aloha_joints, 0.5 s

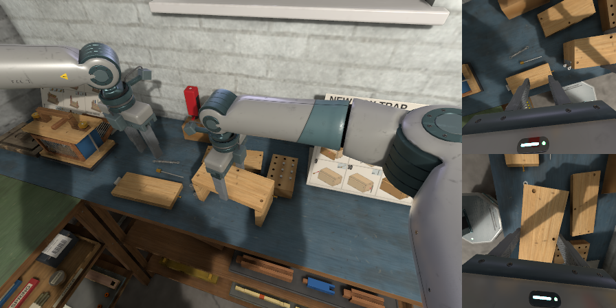R joints 97 5 -99 87 90 -82 3, 615 78 118, 12 -2 -99, 98 -18 12, 93. L joints 121 51 -122 107 -78 73 -140, 603 318 195, 12 -2 -99, -18 -98 0, 50. Torso joints 711. Base. Camera 226 -61 636, 67 24 -70, 30 -95 -4
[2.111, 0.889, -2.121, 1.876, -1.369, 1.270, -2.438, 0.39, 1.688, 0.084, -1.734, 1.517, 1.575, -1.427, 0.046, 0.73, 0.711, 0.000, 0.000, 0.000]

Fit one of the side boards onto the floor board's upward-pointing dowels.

[2.116, 0.893, -2.120, 1.885, -1.371, 1.271, -2.433, 0.39, 1.697, 0.086, -1.746, 1.533, 1.573, -1.416, 0.059, 0.85, 0.712, 0.000, 0.000, 0.000]
